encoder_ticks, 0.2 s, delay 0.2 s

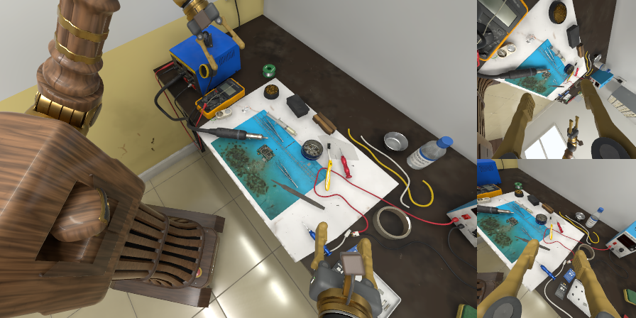R joints 120 -6 14 54 57 -53 82, 647 50 229, 20 82 -53, 97 -24 -1, 60. L joints 142 8 -75 113 75 -85 3, 342 512 247, 58 -30 -76, 78 46 42, 81. Torso joints 296. Camera 496 -28 672, -13 44 -89, 98 16 -7
3411,1978,2206,2663,2700,1449,2983,60,3667,2142,1195,3331,2905,1084,2080,81,296

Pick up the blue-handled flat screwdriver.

3391,1965,2202,2629,2699,1453,3000,60,3626,2078,1237,3275,2901,1153,1989,81,295
